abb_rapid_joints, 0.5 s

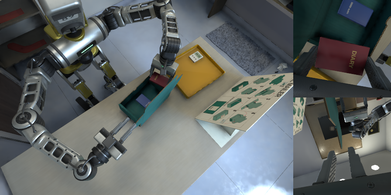R joints 108 38 -106 52 13 79 95, 563 -141 251, -2 100 0, -100 -2 0, 24. L joints 116 38 -97 85 -63 89 -28, 484 143 117, 5 -23 -97, -97 -23 1, 87. Torso joints 236. Base. Camera 685 -224 854, -23 31 -92, 73 68 5
T_ROB_R: MoveAbsJ [108.3,38.4,-106.1,52.5,13.0,78.7,94.9], vmax, fine, tool0;
T_ROB_R: g_MoveTo 23.9;
T_ROB_L: MoveAbsJ [116.3,37.8,-96.6,85.3,-63.2,89.3,-28.0], vmax, fine, tool0;
T_ROB_L: g_MoveTo 86.9;
Set_torso [236.4];
Set_base [0.0,0.0,0.0];

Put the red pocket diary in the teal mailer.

T_ROB_R: MoveAbsJ [108.2,38.5,-106.1,52.5,13.1,78.7,94.9], vmax, fine, tool0;
T_ROB_L: MoveAbsJ [113.3,19.5,-93.7,75.7,-63.2,86.8,-27.7], vmax, fine, tool0;
T_ROB_L: g_MoveTo 80.1;
